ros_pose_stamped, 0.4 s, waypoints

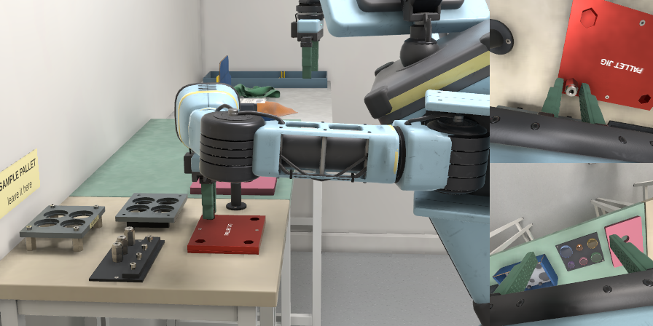R 375 -398 247, 0 0 -100, 0 100 0, 110. L 512 42 33, 0 0 -100, -12 99 0, 25. Base. Camera 127 1398 511, 22 -94 -26, -98 -22 -2
right_pose: {position: {x: 0.3750, y: -0.3982, z: 0.2469}, orientation: {x: 0.000, y: 1.000, z: 0.000, w: 0.000}}
right_gripper: {position: 0.1100}
left_pose: {position: {x: 0.5121, y: 0.0415, z: 0.0326}, orientation: {x: -0.062, y: 0.998, z: 0.000, w: 0.002}}
left_gripper: {position: 0.0254}
base: {forward: 0.0000, left: 0.0000, turn_left: 0.000}

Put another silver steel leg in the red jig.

left_pose: {position: {x: 0.5252, y: 0.0564, z: 0.0567}, orientation: {x: -0.064, y: 0.998, z: 0.001, w: 0.001}}
base: {forward: 0.0000, left: -0.0001, turn_left: 0.000}
